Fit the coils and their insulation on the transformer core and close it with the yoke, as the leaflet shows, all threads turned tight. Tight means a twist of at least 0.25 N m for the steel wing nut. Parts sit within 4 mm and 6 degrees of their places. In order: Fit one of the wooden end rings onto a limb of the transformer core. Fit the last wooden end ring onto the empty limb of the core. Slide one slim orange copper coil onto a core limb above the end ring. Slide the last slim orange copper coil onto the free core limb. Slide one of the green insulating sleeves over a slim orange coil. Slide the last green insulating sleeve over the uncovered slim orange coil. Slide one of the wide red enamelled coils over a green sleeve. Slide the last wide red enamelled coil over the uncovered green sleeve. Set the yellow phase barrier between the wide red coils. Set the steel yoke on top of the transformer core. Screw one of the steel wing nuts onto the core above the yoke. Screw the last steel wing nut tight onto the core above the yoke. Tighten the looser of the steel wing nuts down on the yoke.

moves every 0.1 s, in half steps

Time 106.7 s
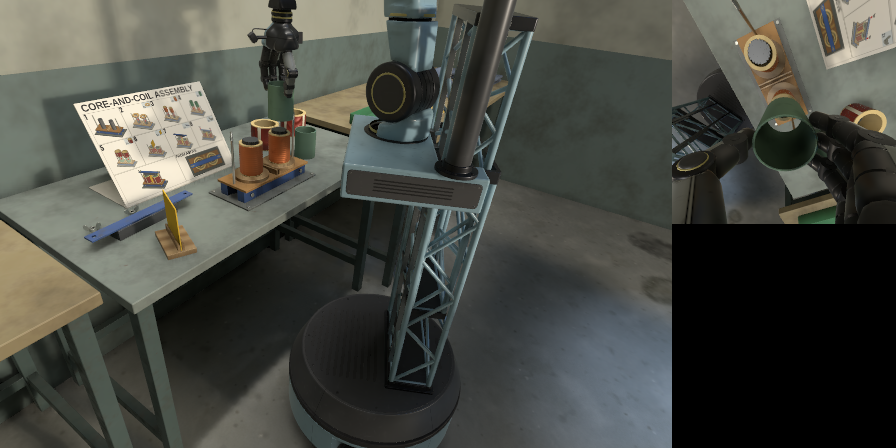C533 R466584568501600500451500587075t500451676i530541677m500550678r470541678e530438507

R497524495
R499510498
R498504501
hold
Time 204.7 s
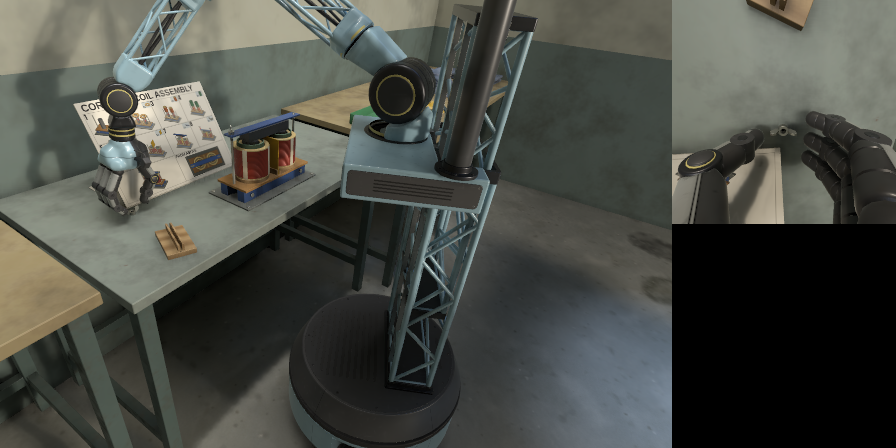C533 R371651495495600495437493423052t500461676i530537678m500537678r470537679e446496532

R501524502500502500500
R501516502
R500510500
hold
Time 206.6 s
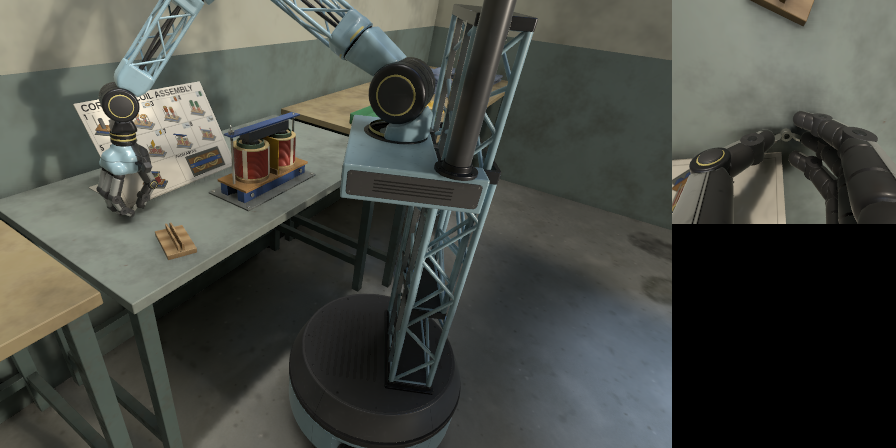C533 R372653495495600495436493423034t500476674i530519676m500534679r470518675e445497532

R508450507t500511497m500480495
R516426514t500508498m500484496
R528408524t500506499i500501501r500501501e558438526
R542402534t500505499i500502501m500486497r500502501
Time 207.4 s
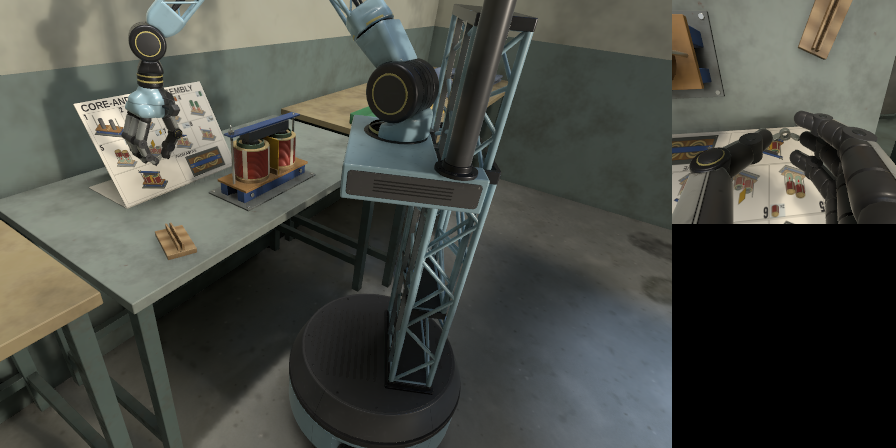C533 R390618510494600495436492423036t500472676i530522677m500531679r470520677e472471540

R583436570t500503499m500491498r500502500
R584444572t500503499m500492498r500502500
R584448572t500502499i500502500e597454518
R584454572501502497500i500501500e594458513
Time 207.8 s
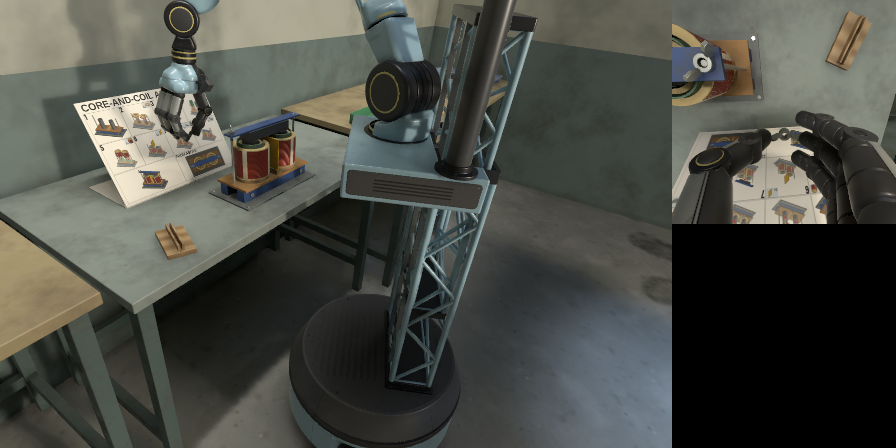C533 R408605525494600495436492423036t500471676i530524677m500530679r470522677e494459543

R584458572t500504499m500491498e587456489
R584462572t500507498i500499500m500491498r500499500e578450455
R587462574t500508498i500498500m500490498r500498500e570448430
R589464578e565454429
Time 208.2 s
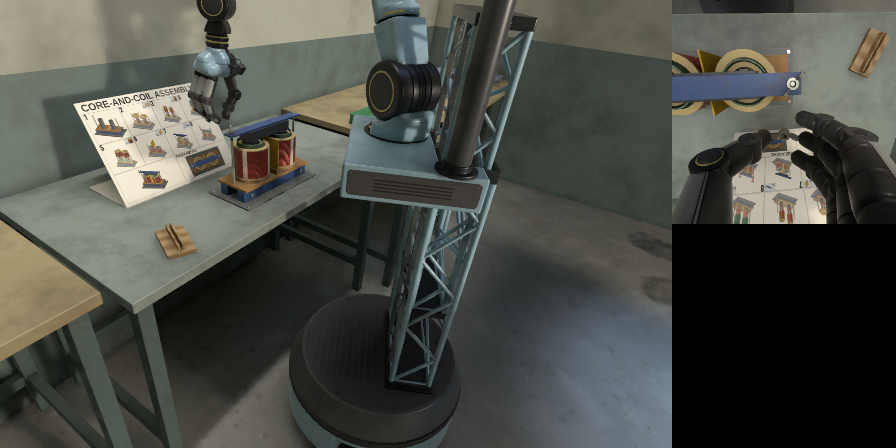C533 R426597540494600495436493424035t500471676i530523677m500530679r470521677e511449535

R591466581e566466448
R593470581t500506499m500491498
R595474580t500505499i500501500m500492498r500501500
R595476580t500504499
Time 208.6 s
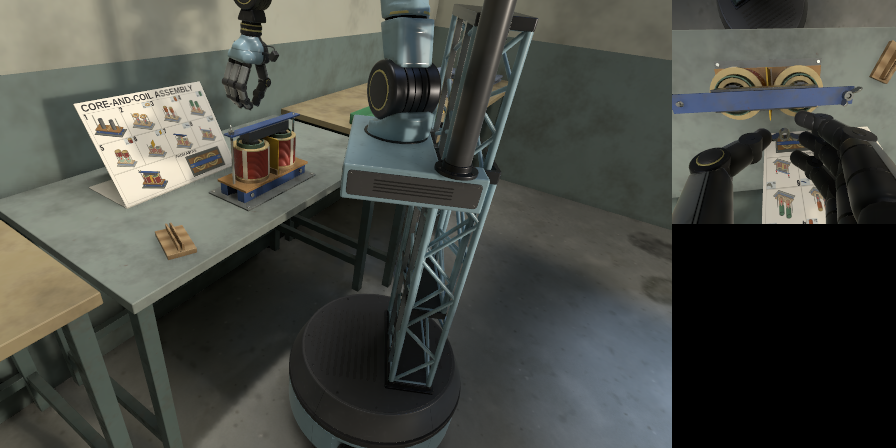C533 R446591557494600495436492424036t500471676i530522677m500530679r470521677e525443526

R593482581501502497500t500503499r500502500
R593486581i500501500m500493498
R592496579
R587504573t500505499m500491498
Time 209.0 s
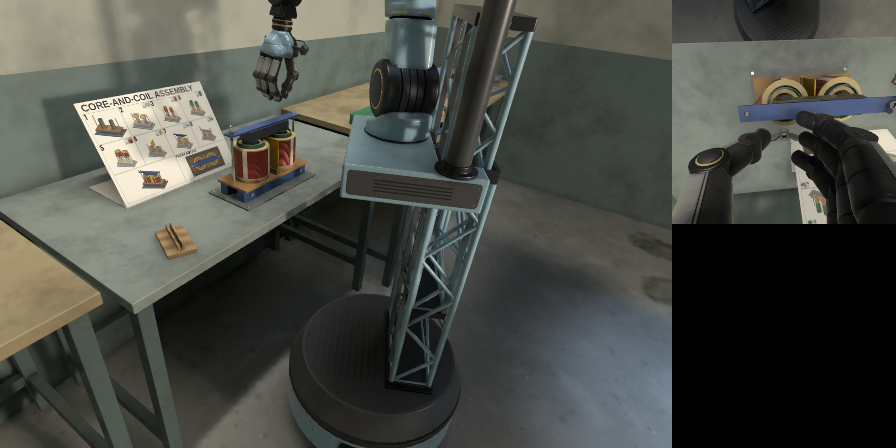C533 R464589572494600495435492424036t500471676i530523677m500530679r470522677e534440522

R571514560t500506499i500499500r500499500
R552520545t500507498
R529520526
R514514513t500506498m500492498
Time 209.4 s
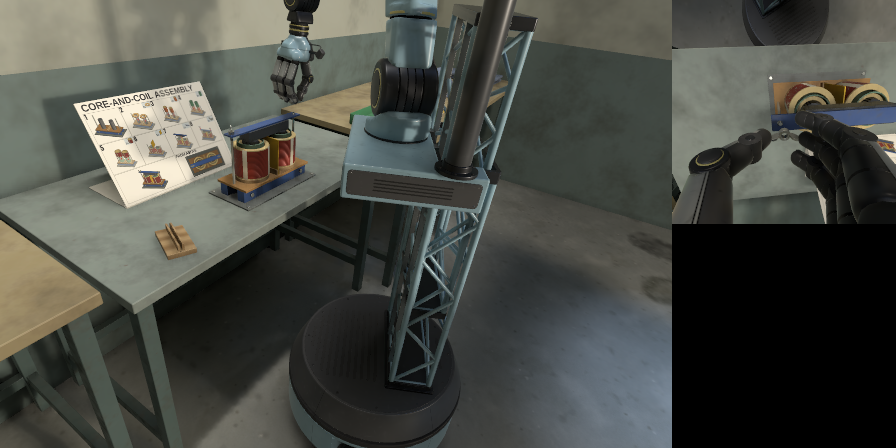C533 R476593582495600494435492424035t500471676i530523677m500530679r470521677e536441526

R505508504t500505499i500501500
hold
Rt500504499m500492498r500501500
hold
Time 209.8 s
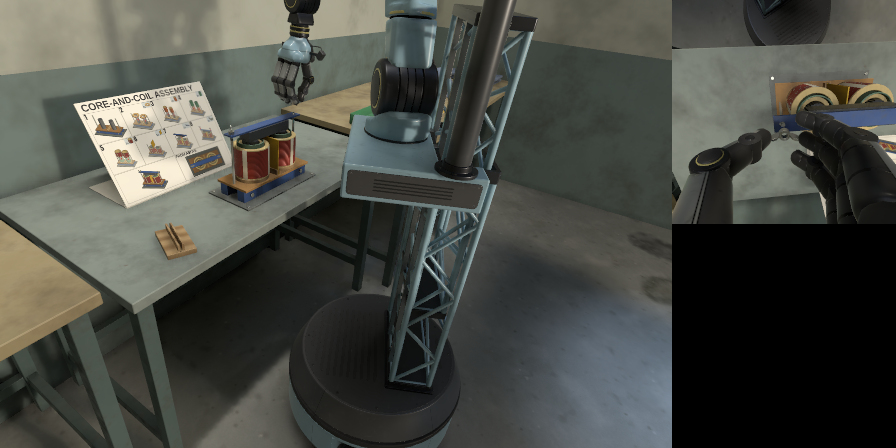C533 R476593582495600495435493424036t500471676i530523677m500530679r470522677e536441527

hold
R500502500
R500506500m500491498
R500512500501500502500t500505499
R500518500r500499500
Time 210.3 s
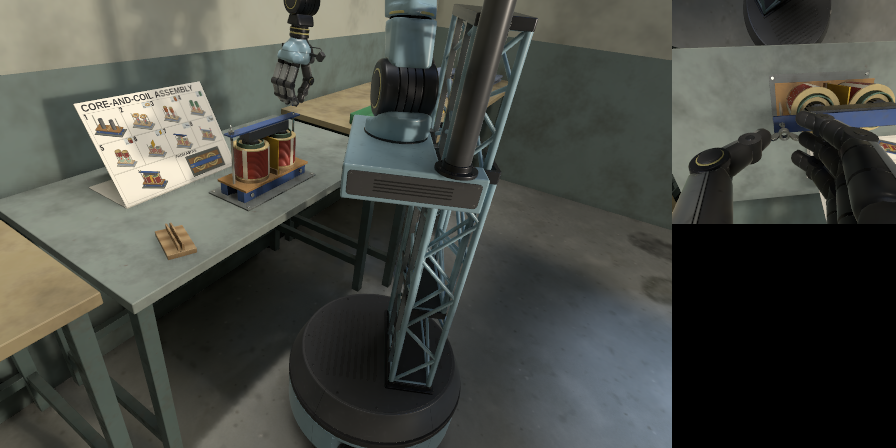C533 R476595582495600495435493424036t500471676i530523677m500530679r470522677e536442528

R500522500
R500524500500502500500m500492498
R500520500500510500500
R500514500501522502500
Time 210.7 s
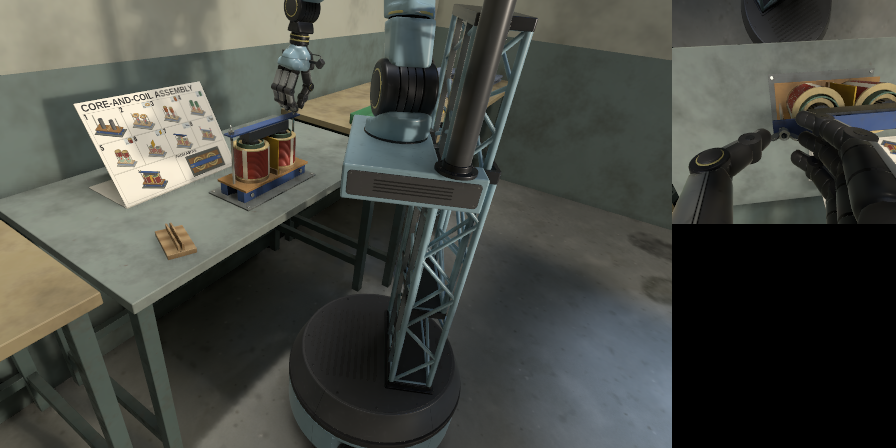C533 R476599582494600495433493426036t500471676i530523677m500530679r470521677e535443532

R500508500501538502500r500501500
R499504498500552500500m500493498
R500504500500564500500
R500504500500572500500
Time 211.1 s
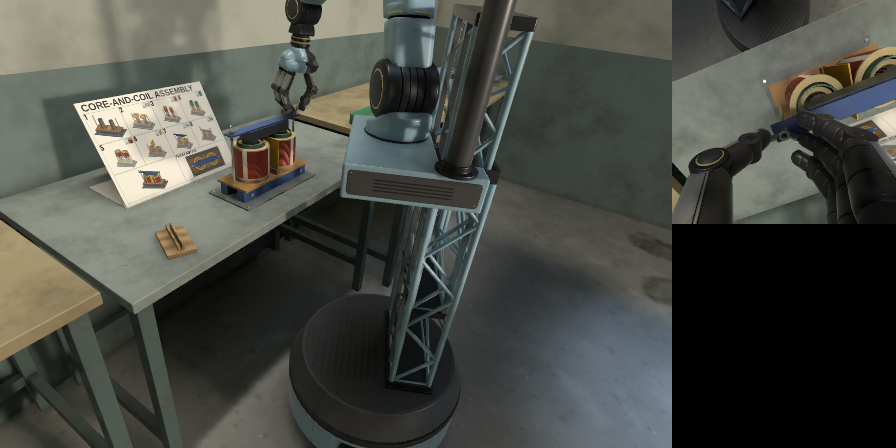C533 R476600582493600498411493454036t500471676i530524677m500530679r470522677e533442529

R499502498500574500500m500492498
R497500499500570500500i500499500m500491498r500499500
R498500501501558502500t500506498
R498498501501542502500
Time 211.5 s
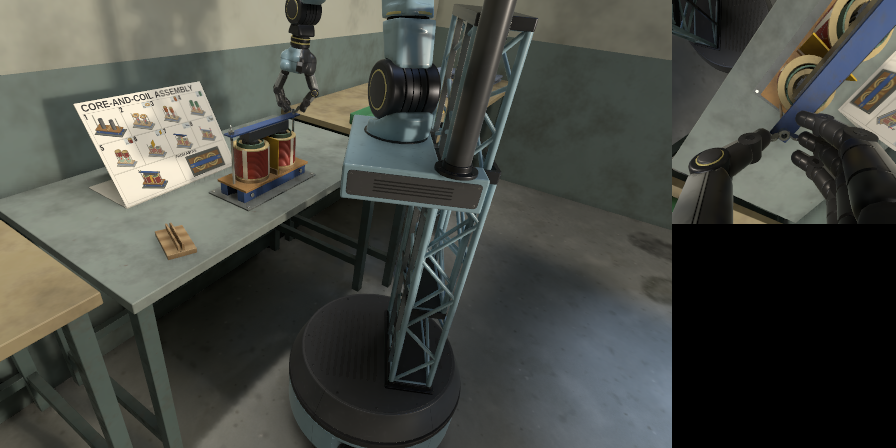C533 R476600582493600502400493501036t500471676i530523677m500529678r470522677e531442526

R500496500500526500500m500492498
R501494502500512500500
R499494503500504500500
R499494503
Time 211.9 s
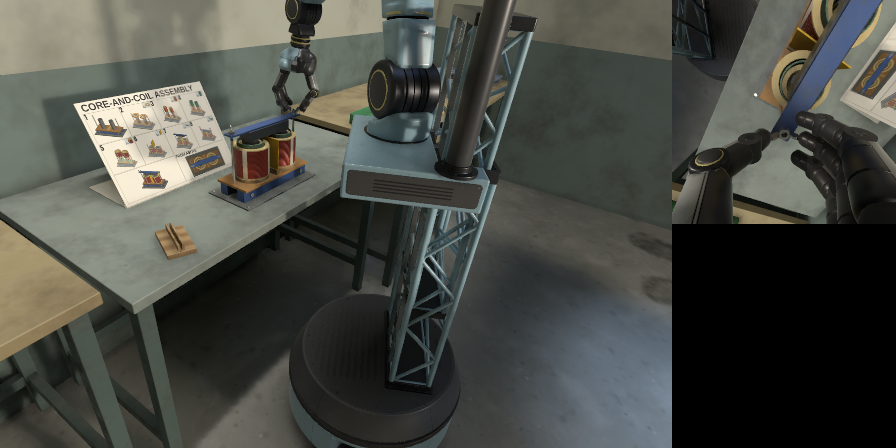C533 R476600582493600502401493514036t500471676i530523677m500530679r470521677e531441524

hold
hold
R500496500t500503499m500496499
Rt500499500m500500501
R500498500499500498500i500501500m500501500r500501500
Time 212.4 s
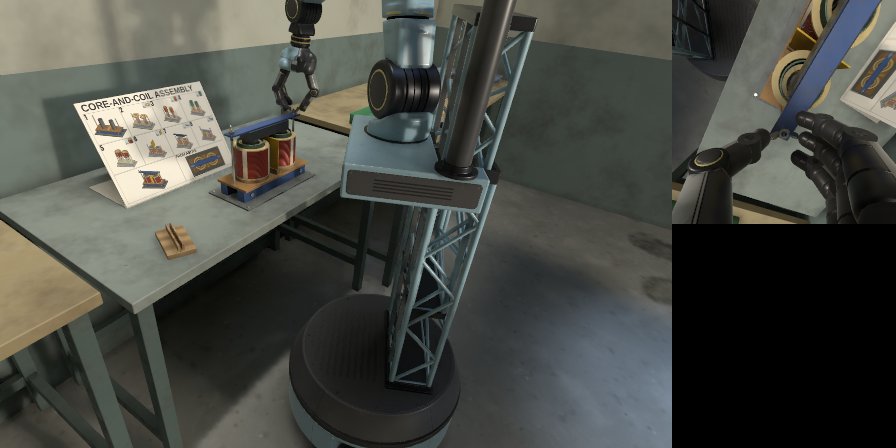C533 R476599582493600502401493514038t500470676i530523677m500530679r470521677e531441524

R500500500t500499500
R497504499498500496500t500499500i500502500m500501499r500502500
R495504494t500498500i500502500r500502500
R471504474t500495500i500506500m500505500r500506500
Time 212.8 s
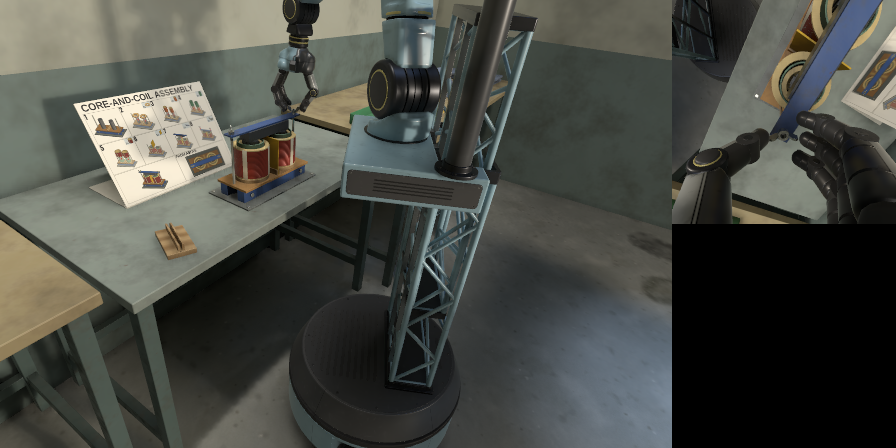C533 R475600581495600501401495514041t500467677i530525677m500531678r470523677e530442525

R446502460498500501500t500491499i500510500m500507499r500512500
R431502475t500489499i500513501m500509500r500514501e478508518
R433502505t500493500m500506500e475514535
R451502536500502500500t500498500m500502500
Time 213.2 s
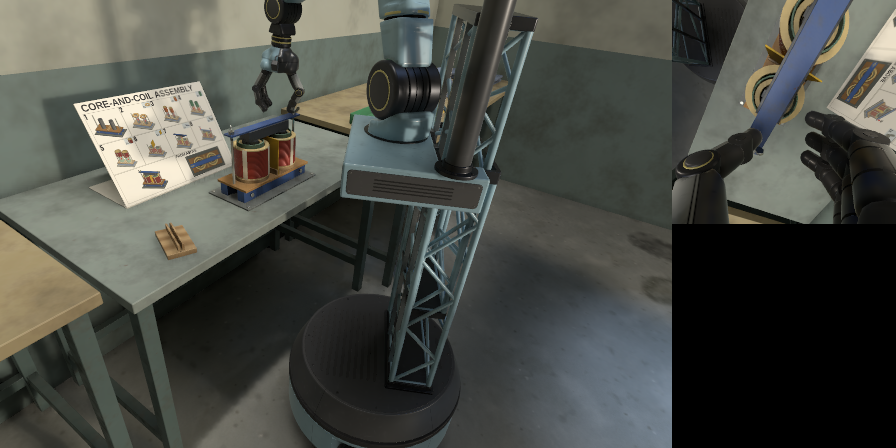C533 R462600579495600501401495514059t500458676i530537678m500540678r470537678e525443528

R470502551m500499500
R501500555
R529498552r500501500
R550500528
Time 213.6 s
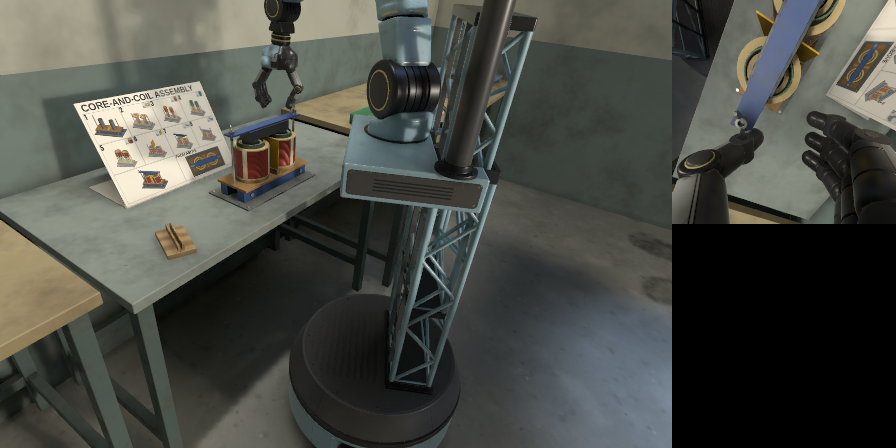C533 R462600588495600501401495515055t500460676i530538678m500539678r470538678e524445535

R559502501
R551500472500502500500
R533500450t500497500
R501500441
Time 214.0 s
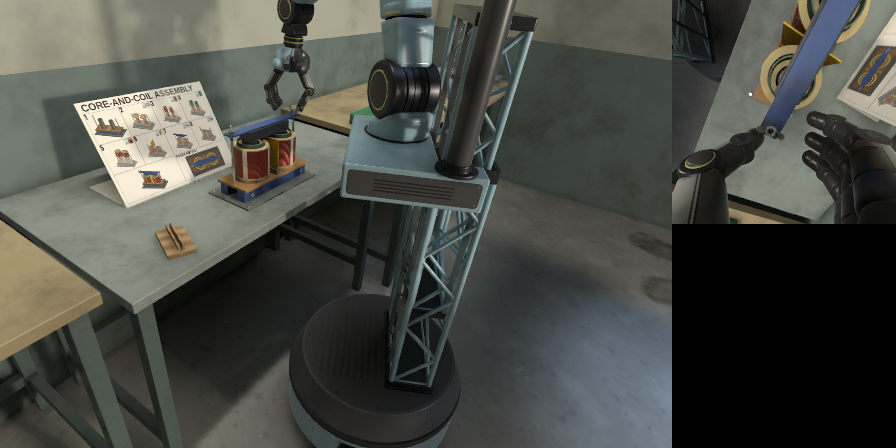C533 R472600583495600501401495516055t500460676i530538678m500539678r470538678e528443529

R474500448t500497500
R451500474t500498500
R441500499
R450500530t500502500
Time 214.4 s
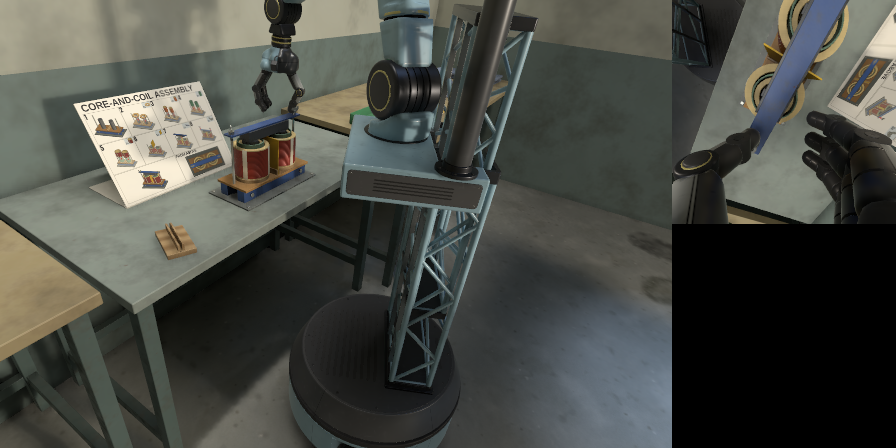C533 R462600579496600501401496516060t500456676i530538678m500539678r470538678e525443528

R469500549
R502500557501502502500t500504500
R529500552t500504500
R550500528
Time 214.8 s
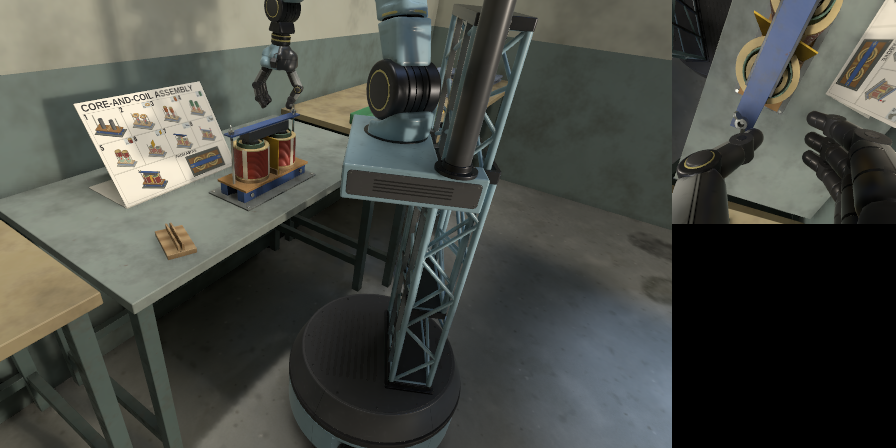C533 R463600589495600501402495517054t500461676i530538678m500539678r470538678e523445534

R559502501
R550502470500500500500
R533500450
R500500444t500497501
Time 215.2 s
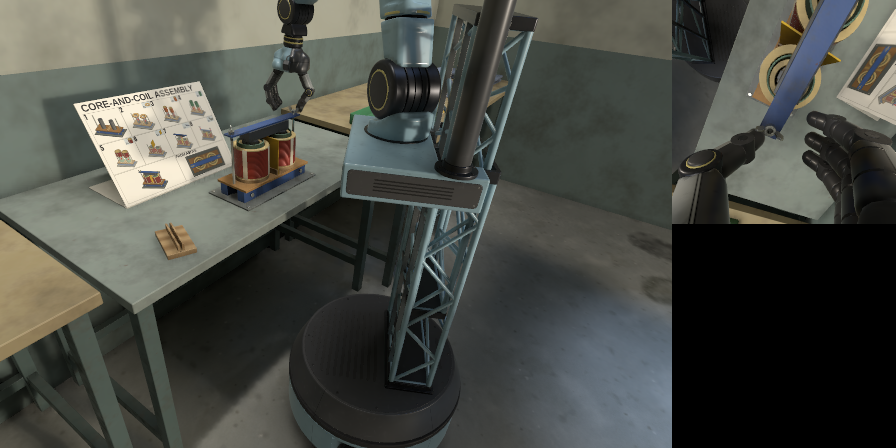C533 R472601583495600501402495517054t500461676i530538678m500539678r470538678e528443529

R474500448500502500500t500496501
R451500471t500497500
R444500500e479510524
R451500532t500501499e480516540
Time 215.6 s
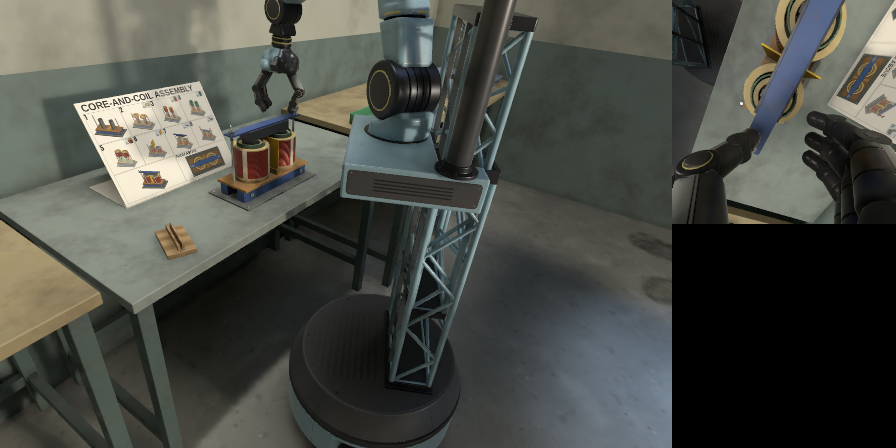C533 R462601579495600501402495518060t500455676i530538678m500539678r470538678e525443529

R470500551t500503499
R501500555t500504499
R530500550t500504500
R553500529500502500500t500503500
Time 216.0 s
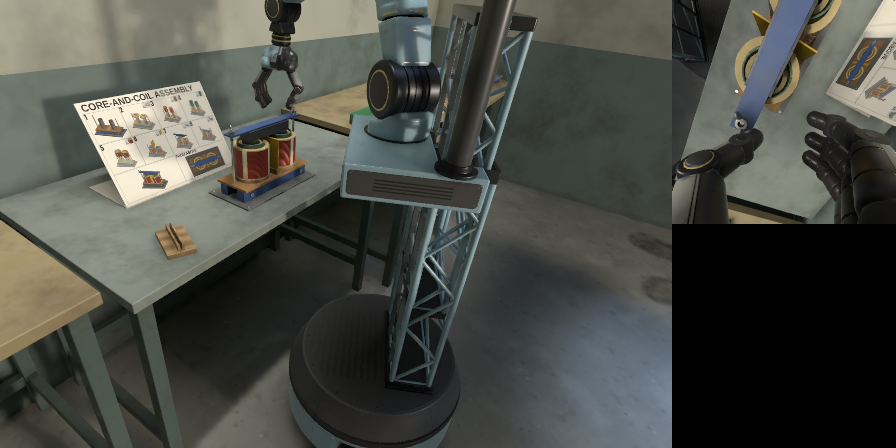C533 R463601590495600501402495518054t500461675i530538678m500539678r470538678e524446535

R559500501
R550500470t500499500
R532502448t500497500
R499502442t500496501
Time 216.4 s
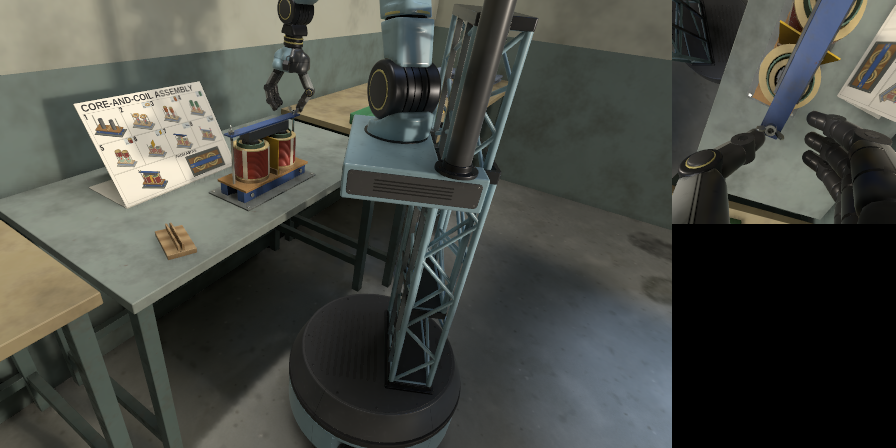C533 R472601585495600501402495519053t500463675i530538678m500539678r470538678e528443530

R472500449
R451500474t500497501
R442500501500502500500t500499500
R450500530
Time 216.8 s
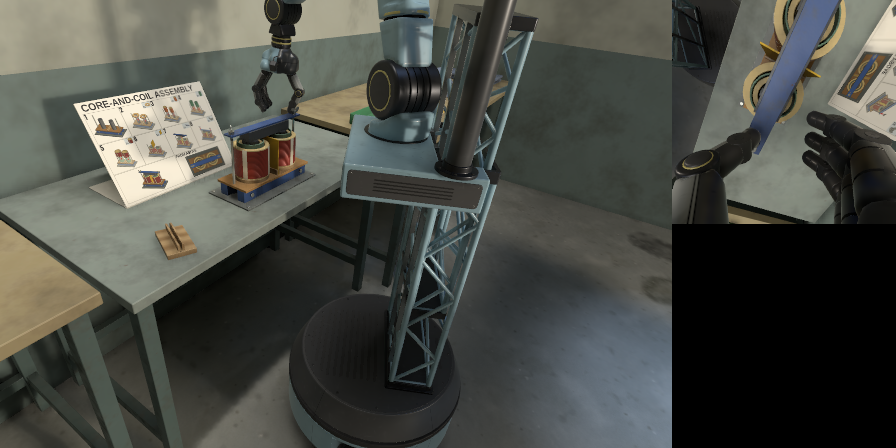C533 R463601579495600501402495519059t500456677i530538678m500539678r470538678e525443529

R472500550t500503499
R504500556
R531500552t500504499
R552500527
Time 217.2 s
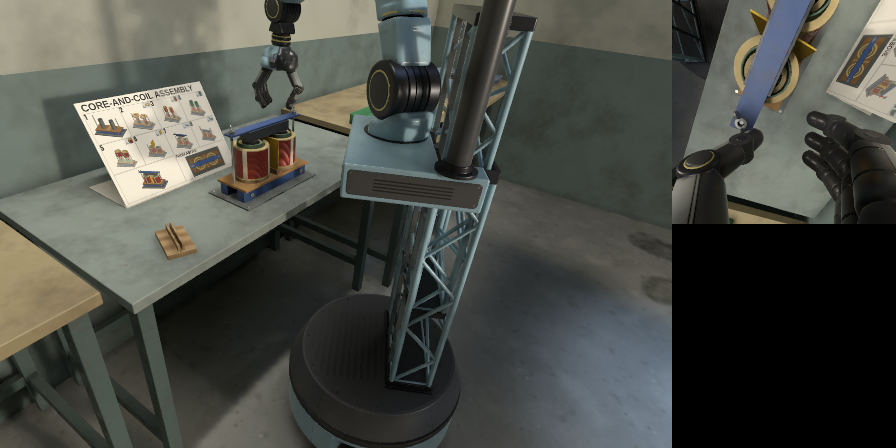C533 R464601590495600501402495520054t500461675i530538678m500539678r470538678e523446535

R560500499500502500500
R549500468
R530502449t500497501
R498502443
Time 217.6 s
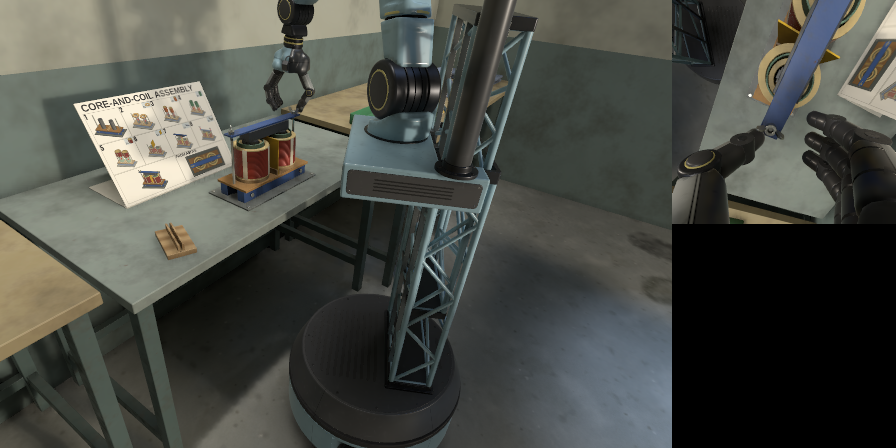C533 R472601583495600501402495520054t500461675i530538678m500539678r470538678e528443530

R470500450t500496501
R449500475e485504506
R442500501e481510525
R456500532498502501500
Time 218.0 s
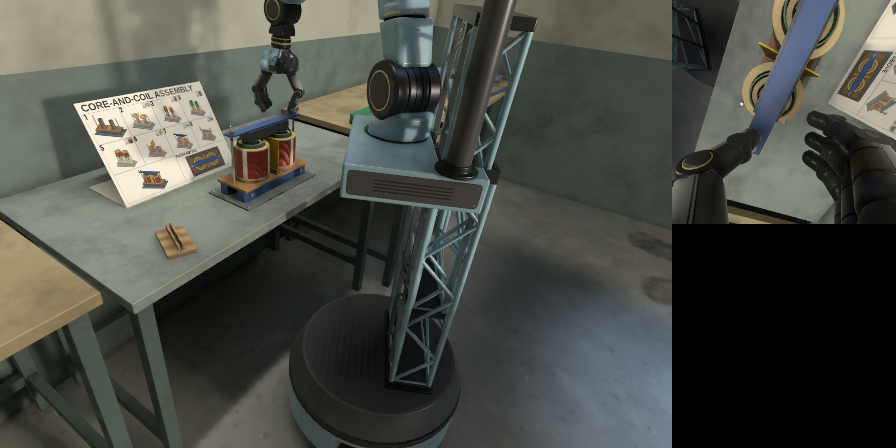C533 R462601579496600501402496521059t500456676i530538678m500539678r470538678e525444530

R475500547t500503500
R490500537
Rt500504500
Rt500503499
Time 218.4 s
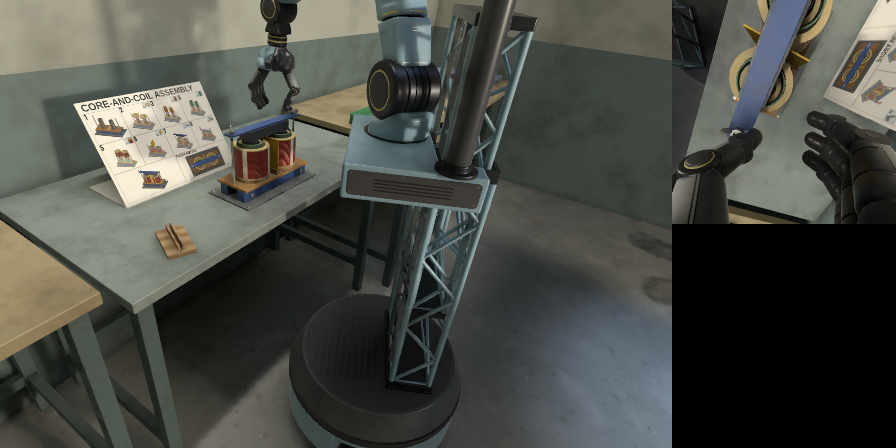C533 R460601585495600501402495521056t500459676i530538678m500539678r470538678e523446535

hold
R505500504t500500499
R515500521t500499500
R531500534
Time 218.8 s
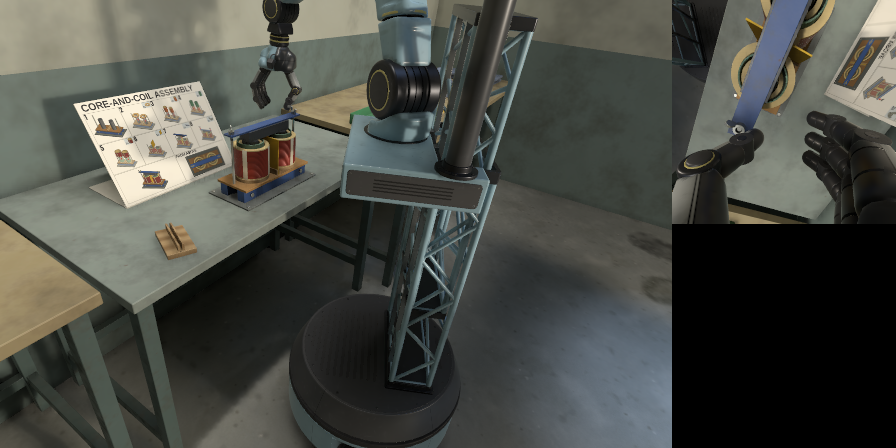C533 R462601588495600501402495521054t500461675i530538678m500539678r470538678e524446535

R549500525
R558500499t500497501
R548500466502502499500
R527502448t500496501
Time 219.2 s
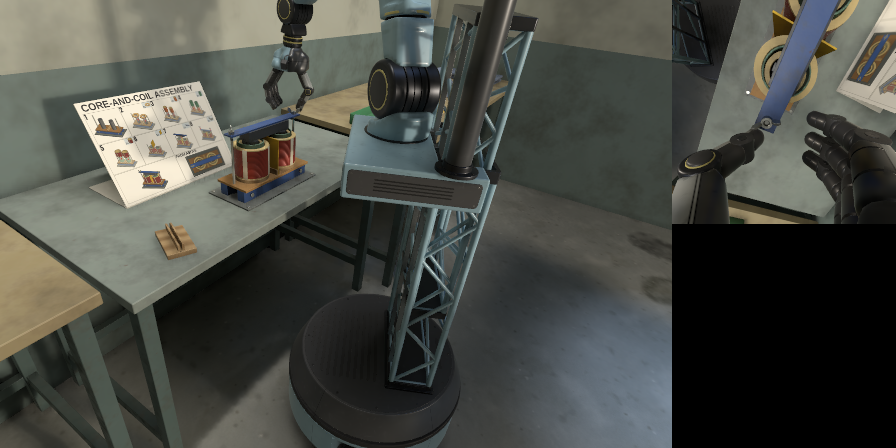C533 R472601586495600501403495522055t500461676i530538678m500539678r470538678e528444532

R494502445
R474500453t500497501
R486500469t500498500
R513500482t500501500
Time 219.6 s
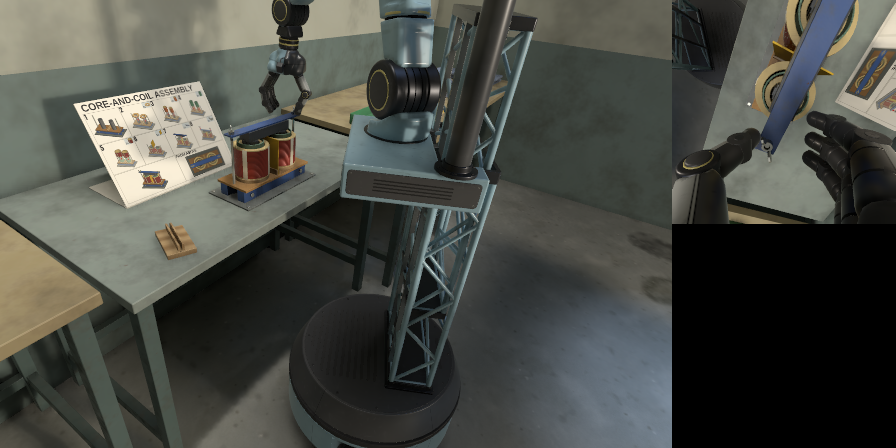C533 R470601578496600502403495522059t500456677i530538678m500539678r470538678e527442527

R537494510
R541488533t500502500
R528492528
hold
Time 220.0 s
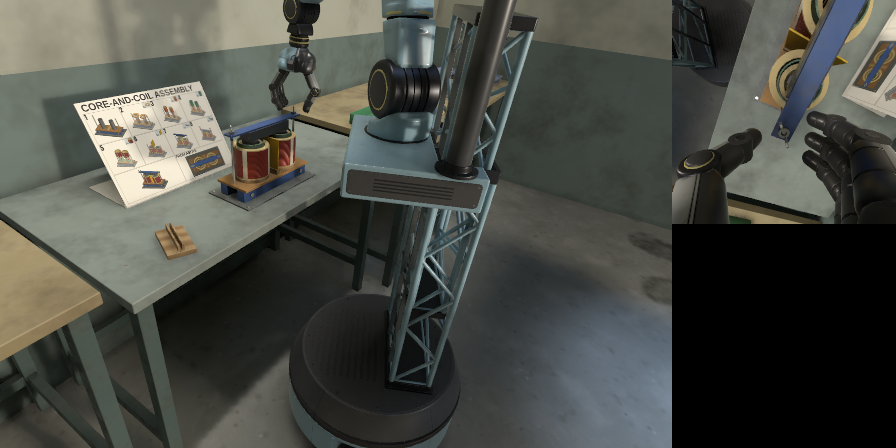C533 R476600582495600501403495522057t500458677i530538678m500539678r470538678e531442526

R500500500500500500500
hold
hold
R500502500499500498500t500503500i500498500m500498500r500498500
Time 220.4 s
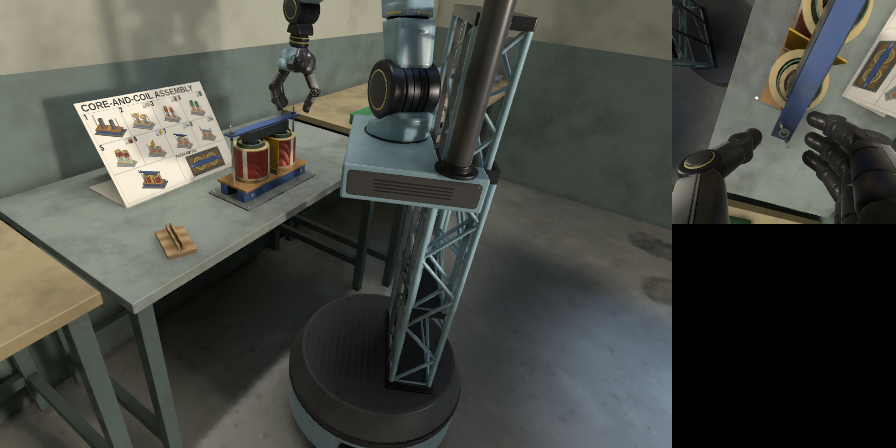C533 R476600582495600501403495522057t500458677i530538678m500539678r470538678e531442526

R497506499500500496500t500507500i500494500m500494500r500494500
R497508499499500494500t500510500i500491500m500491500r500491500
R497508499499502494500t500512499i500489500m500489500r500489500
R500506500498504496500t500512499i500488500m500489500r500488500
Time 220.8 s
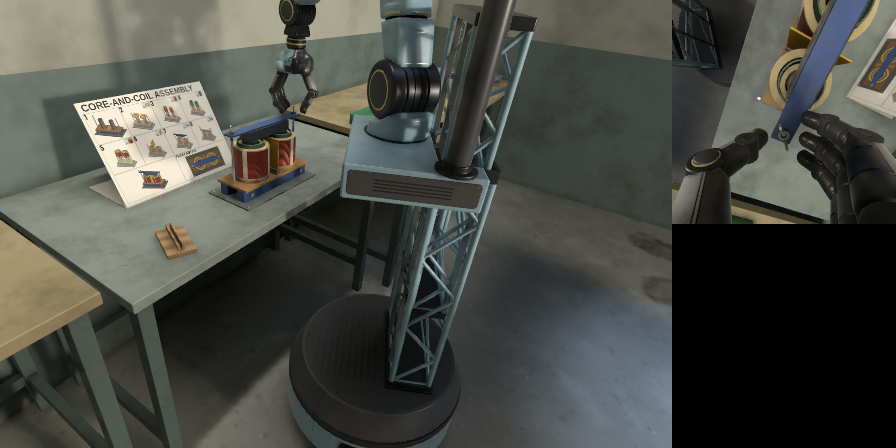C533 R476601582499600501403499523038t500468676i530528678m500529678r470529678e529442528

R499504498499506498500t500512500i500488500m500488500r500488500
R499502498499510498500t500513500i500488500m500488500r500488500
R499500498500510500500t500507500i500494500m500494500r500494500
R500500500500512500500t500506500i500495500m500494500r500495500
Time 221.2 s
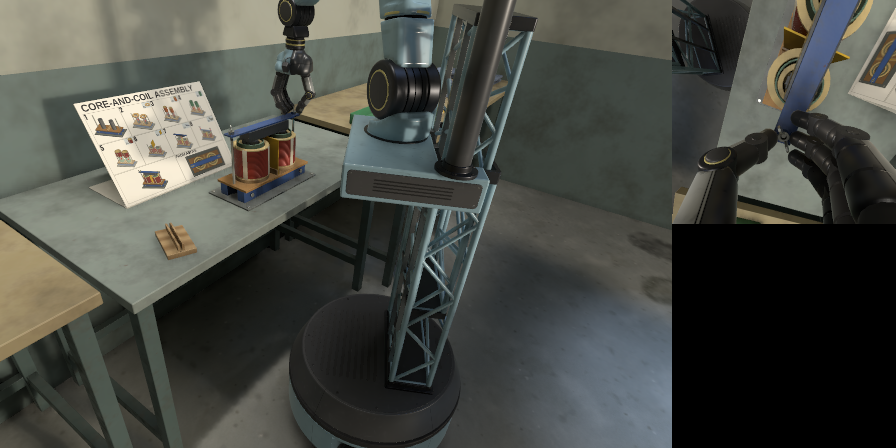C533 R476602582500600500404500529015t500480676i530517679m500518678r470517678e528443528

R501500502500512500500t500503499i500498499m500498499r500498499
R500502500500512500500t500506498i500496499m500496499r500496499
R500500500500516500500t500501500i500499500m500499500r500499500
R500500500500528500500t500504498i500497499m500498499r500498499
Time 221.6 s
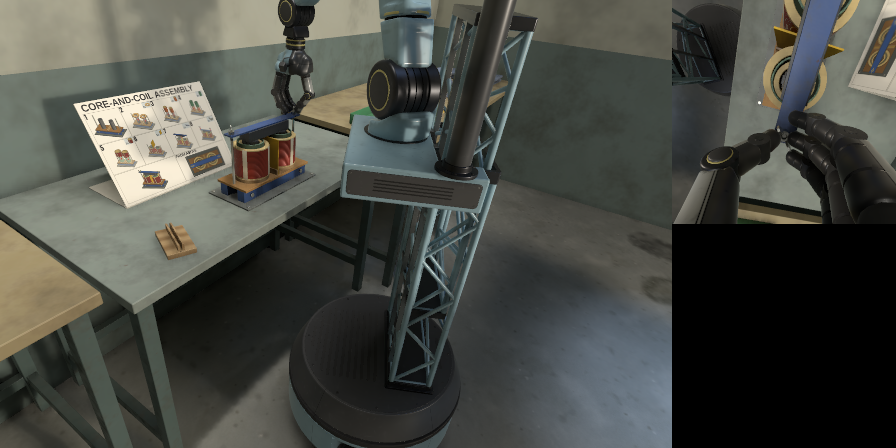C533 R476602582500600500409500541008t500483675i530514678m500515678r470515678e527443528

R500500500500542500500t500504499m500498499r500498499
R500500500500560500500t500500501i500501500m500499500r500500501
R499500498500574500500m500500501r500501501
R499500498500584500500t500501500i500501500r500501500
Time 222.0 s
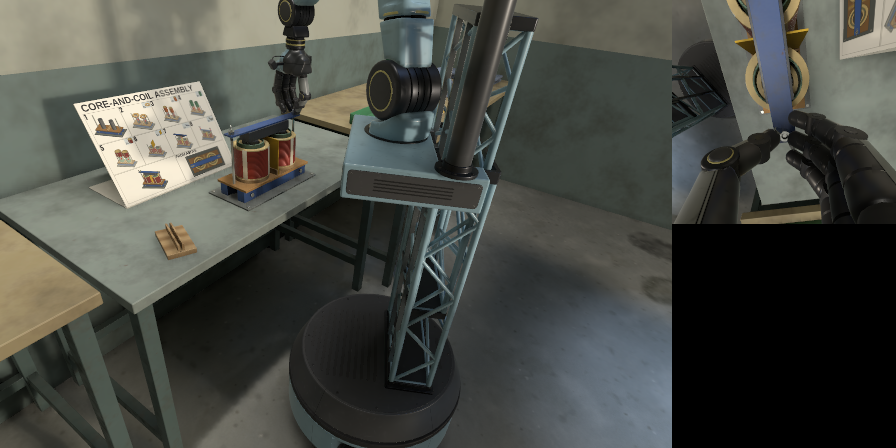C533 R476602582500600500437500578009t500483676i530514678m500515678r470514678e525443527

R500500500500588500500t500503498i500498500m500498499r500499499
R500502500501590502500i500499500m500499499
R500502500501590502500t500501499r500501500
R500500500498588501500t500502499r500501500e494500496
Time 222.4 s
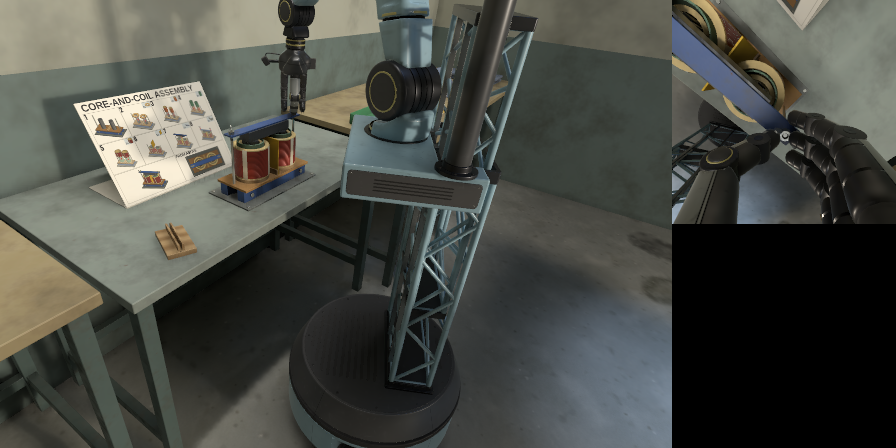C533 R476602582500600500497500600011t500483676i530513678m500517678r470514677e523443524

R500500500498586501500r500500501
R500500500500580500500t500504499i500499500m500496499r500499500
R500500500500574500500t500506498i500498499r500498499
R500500500500564500500m500495499r500498499
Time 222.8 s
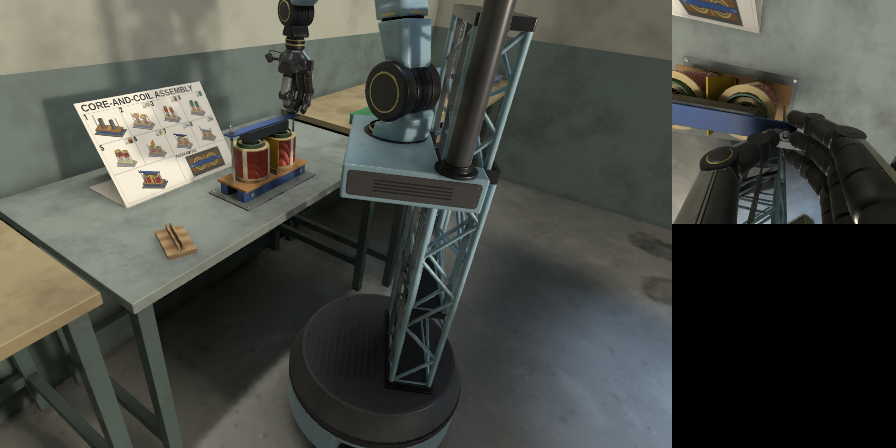C533 R476602582500600500551500586012t500482676i530512677m500518678r470513677e521443523

R502500499500554500500
R502500499500540500500
R502500499500528500500
R502500499498516501500
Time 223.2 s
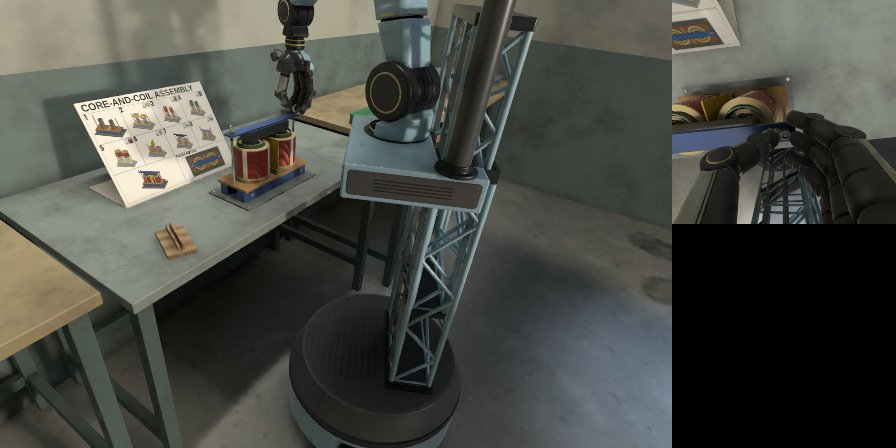C533 R475602582500600501570499571013t500482676i530511677m500518679r470512677e520443522

hold
Rt500505498
hold
R502500499500502500500t500504498m500495498
R502500499500490500500t500502499m500498499
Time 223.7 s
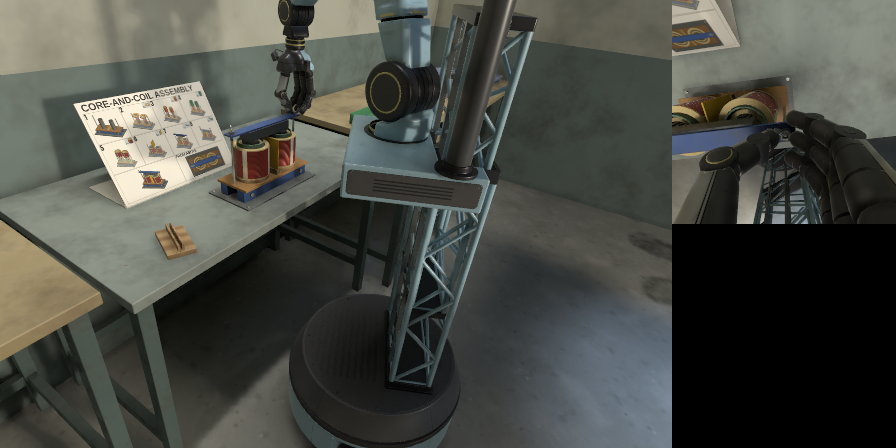C533 R476602582500600500570500571013t500482676i530511677m500518678r470512677e520443522

R502500499500474500500t500501500m500501500
R502498499500464500500t500499500i500501500r500501500
R502498499500460500500i500502500m500502500r500502500
R500496500500460500500t500498500m500502500
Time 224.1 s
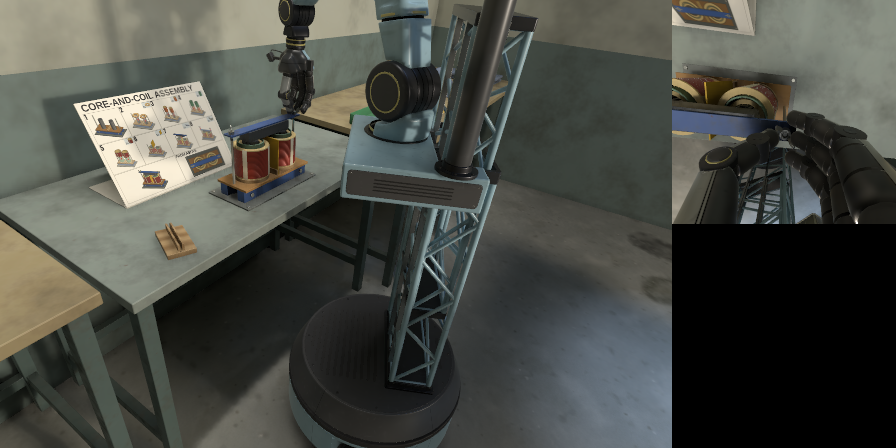C533 R476602582500600500548500587015t500481676i530512677m500519678r470513677e521442523

R500496500499462498500t500497500i500504500m500503500r500504500
R500496500499474498500t500494500i500509501m500505500r500508501
R500498500500488500500t500491500i500512501m500507500r500511501
Rt500489500i500514501m500509500r500513501
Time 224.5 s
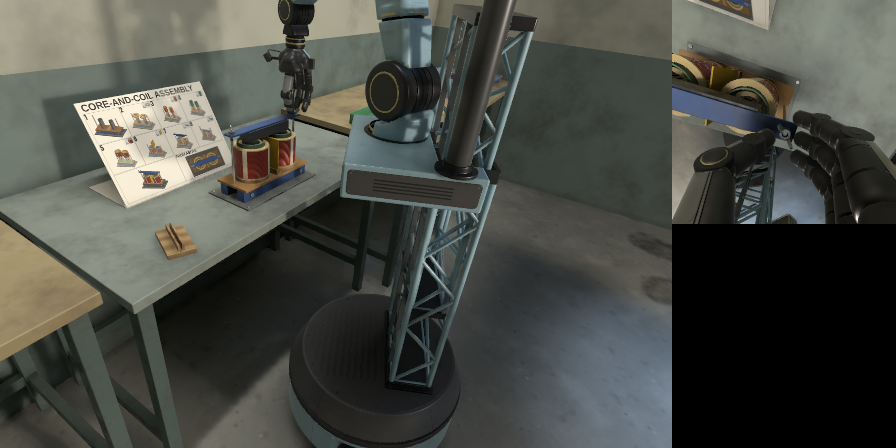C533 R476601582500600500534500594027t500475676i530522678m500525679r470522678e522442523

Rt500488500i500513501m500511500r500513501
Rt500487500i500513500m500512499r500513500
Rt500489500i500511500m500510500r500511500
Ri500507500m500506500
